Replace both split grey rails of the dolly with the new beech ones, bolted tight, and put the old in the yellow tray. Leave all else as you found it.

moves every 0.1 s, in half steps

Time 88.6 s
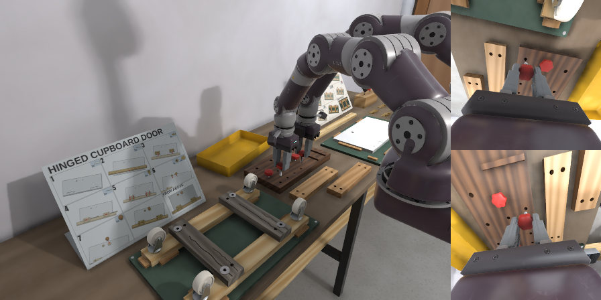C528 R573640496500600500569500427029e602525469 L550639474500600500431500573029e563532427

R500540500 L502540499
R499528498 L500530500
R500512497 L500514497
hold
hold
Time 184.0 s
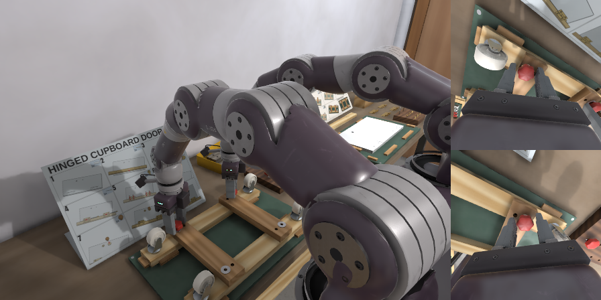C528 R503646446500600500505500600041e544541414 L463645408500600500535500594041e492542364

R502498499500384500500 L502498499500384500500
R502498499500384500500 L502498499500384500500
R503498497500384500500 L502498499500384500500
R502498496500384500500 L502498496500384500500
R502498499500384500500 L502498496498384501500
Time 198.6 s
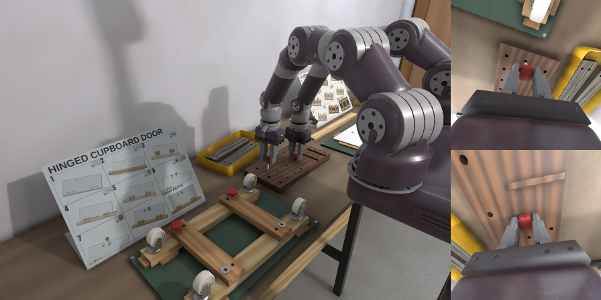C528 R571652513500600500569500428029e595534486 L538634481500600501419499559029e552526434

R499464498 L469472451499406498500
R500450497 L476484460497400500500
R502442496502496499500 L485484473498400501500
R506432498499476498500 L490484479500400500500
R510430497499452498500 L495484481500400500500
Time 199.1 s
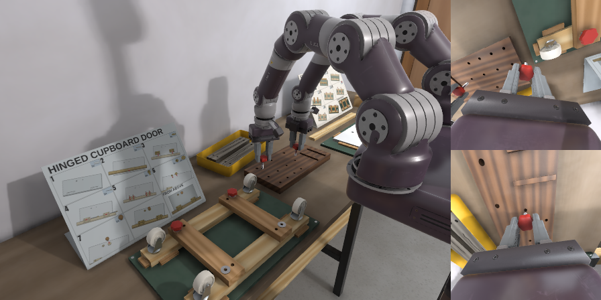C528 R571638513500600500575501434029e598523483 L532628472500600500404500471029e549519429

R510448487500428500500 L495482481500400500500
R505468472500412500500 L495482481500400500500
R490472445502404499500 L495484481500400500500
R474468420502404499500 L493484482500400500500
R465466406499408498500 L495484481500402500500
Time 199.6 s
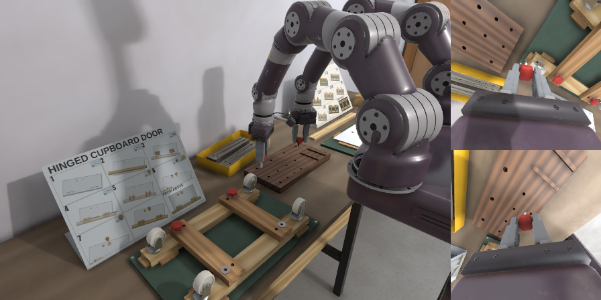C528 R570628502500600501600500507029e598512475 L530624468500600500467500406029e548514426

R464466405499414498500 L495482481500402500500
R471472425497432500500 L493482482500400500500
R482482450497454500500 L494484484500400500500
R492492475498476501500 L495486481500402500500
L493488477500400500500
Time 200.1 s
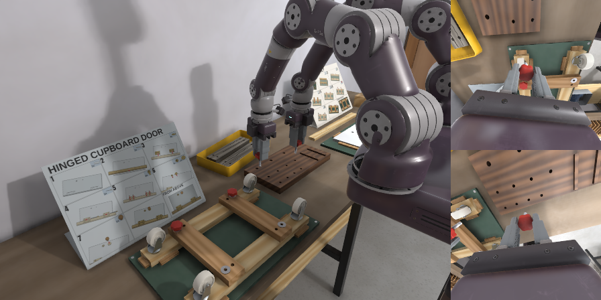C528 R564622486500600500581500558029e595506464 L528620463500600500556500417029e547510423

R500498497 L491492468500398500500
L489498459498400501500
L487502451498402501500
L486506449500406500500
L489508457500426500500
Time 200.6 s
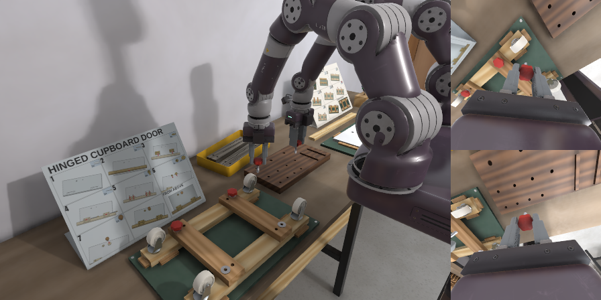C528 R564622486500600500581500558029e595506464 L525620452501600500600499496029e545506417

L493504470498448501500
L497500484498474501500
hold
hold
L502498499500500500500
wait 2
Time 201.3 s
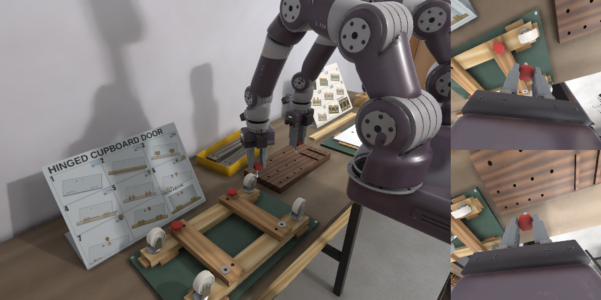C528 R564622486500600500581500558029e595506464 L524621448500600500598500520029e544506416

hold
L503500500
hold
L502498499
hold
B499502500
B495509500
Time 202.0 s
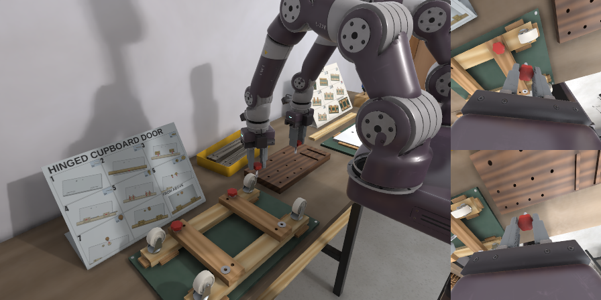C528 R563622485500600500581501558029e595506464 L524621448500600499598500520029e544506415

B490519500
B484528500
B479537500
B476545499
B473551499
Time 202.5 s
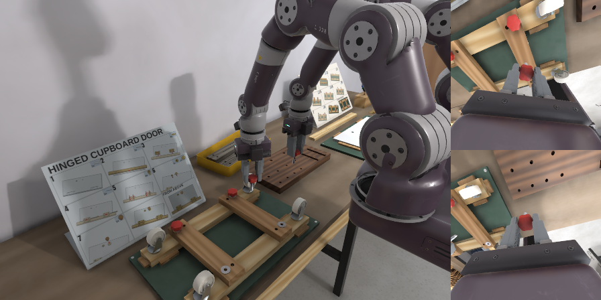C528 R557622464499600500581500558029e590506446 L517621427500600500598500520029e538506397

B470555500
B468557500
B468558499
B469557500
B470555500
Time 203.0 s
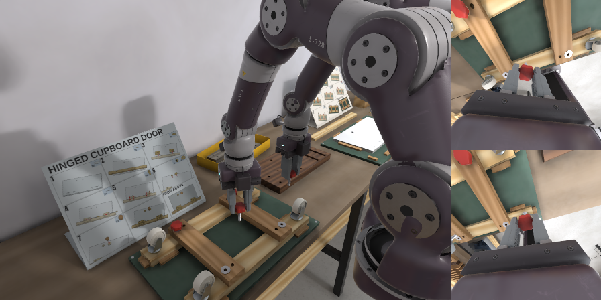C528 R546622431500600500581500558029e579506413 L507621394500600500598500520029e527506364

B473549500
B476544500
B480537500
B485527499
L505498503 B490517499
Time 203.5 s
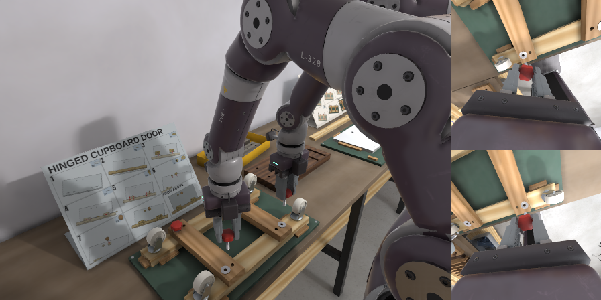C528 R539622409500600500581500558029e572506389 L500621372500600500598500520029e520506341

B496508500
hold
hold
hold
hold
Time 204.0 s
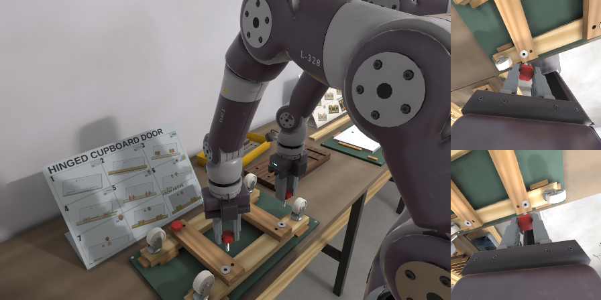C528 R539622409500600500581500558029e571506387 L500621372500600499598500520029e519506339

hold
hold
hold
hold
R500522503 L496520501
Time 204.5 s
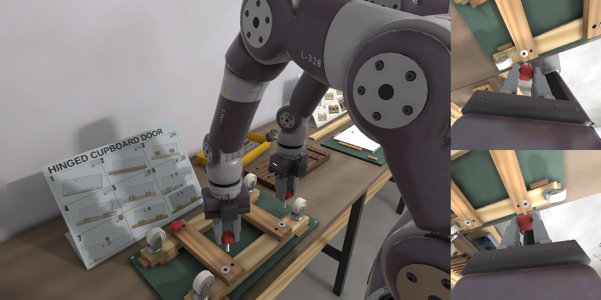C528 R539622409499600500581500558029e571506387 L499622372500600500598500520029e519506339

R500544503 L491542502
R500550503 L493548504
R498540501 L497540503
R502522499 L502522499
hold
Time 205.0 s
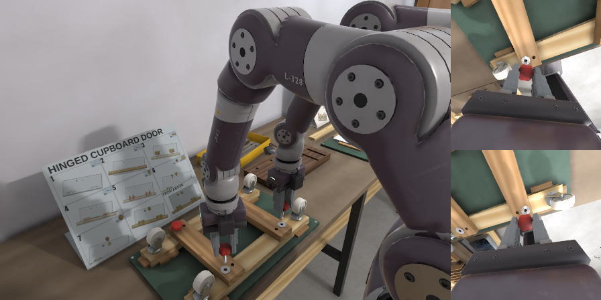C528 R539633409500600500581500558029e567514390 L498632372500600500598500520029e516514342

R503498497 L502498496
hold
R502502499 L502502499
R502514499 L502514499
R503524497500500497500 L500524497501500502500
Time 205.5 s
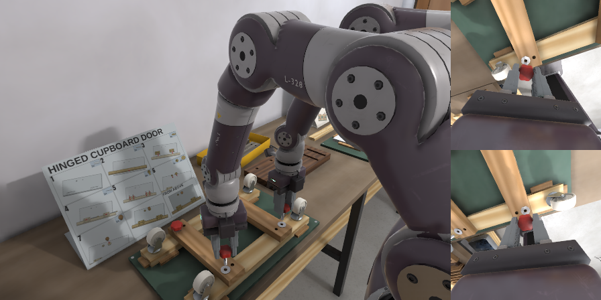C528 R539635409500600500581500558029e566515390 L498634372500600500598500520029e516515343

R503524497 L500524497
R502518499 L502520496
R499508498 L502514499
L502510499
L502504499
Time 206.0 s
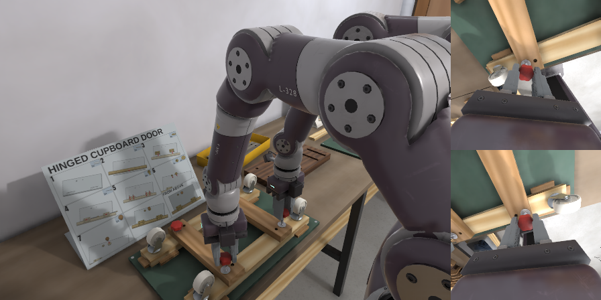C528 R539639409501600500581499558029e565519391 L498639372500600500598500520029e515519344

R502500499 L502500499
R502504499
R500508500
hold
R502500499
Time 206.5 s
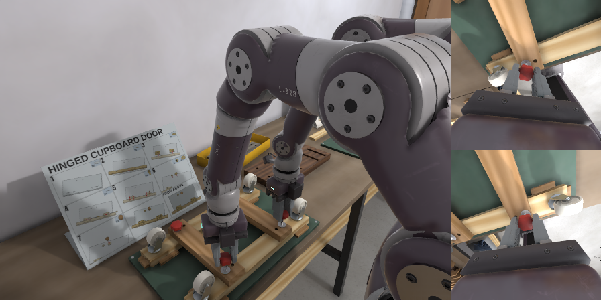C528 R539640409501600500581499558029e564520391 L498639372500600500598500520029e515520344

hold
hold
R502504499 L502506499
R502512499 L502512499
R500516497 L502514499
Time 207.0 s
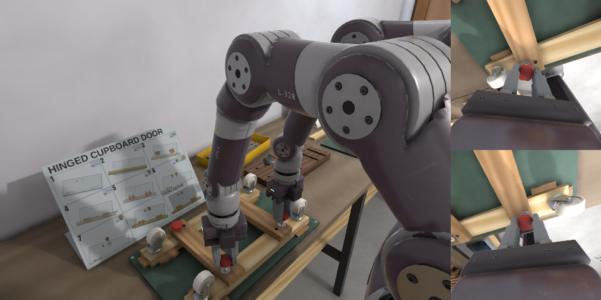C528 R539642409501600500581499558029e564521392 L498641372500600500598500520029e514521345

R500516497 L502516499
R502514499 L502516499
R502512499501508502500 L502512499500508500500
R500506500501548502500 L503506497500548500500
R503502497498592501500 L502500499500592500500
